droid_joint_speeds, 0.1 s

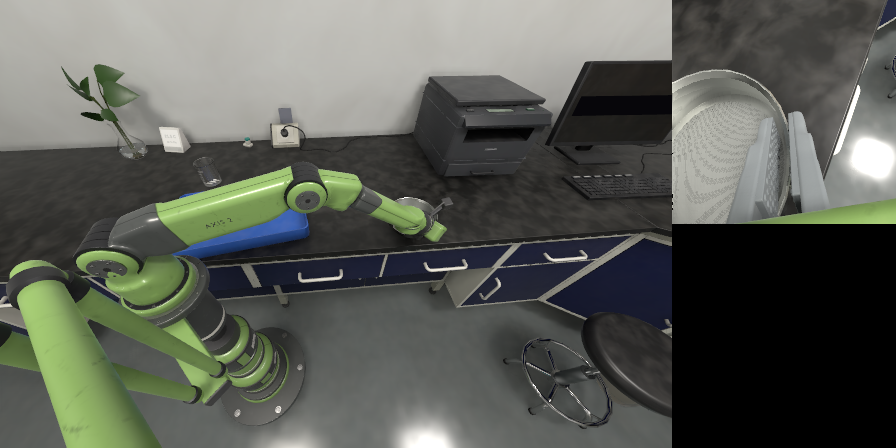R joints 36 74 53 -102 -23 -82, 630 -360 854, 75 -14 -64, -18 -98 0, 10. Camera 61 -429 1386, 52 43 -73, 64 -77 0

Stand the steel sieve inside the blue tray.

[-0.04, -0.50, 0.59, 0.21, -0.01, -0.27, 1.00]
